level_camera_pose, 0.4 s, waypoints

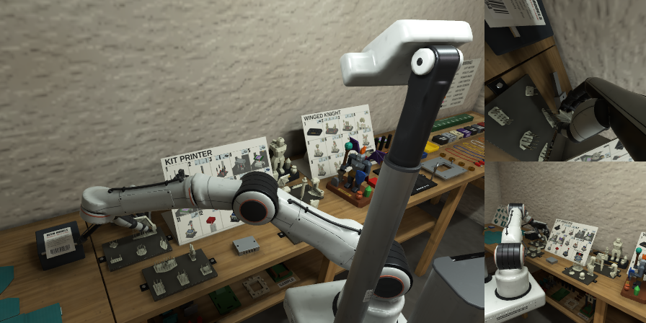R -288 788 896, 50 81 31, -51 0 86, 17, tips 21 47 177, 33 86 178, 9 86 178, -14 57 94, -30 56 85. Base. Camera 853, 3 51 86, 100 -6 0
R428697474550581531449500586017t500500500i500500500m500500500r500500500l500500500 B500500500

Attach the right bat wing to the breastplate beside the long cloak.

R428697474550581531449500586006t500505500i500495500m500494500
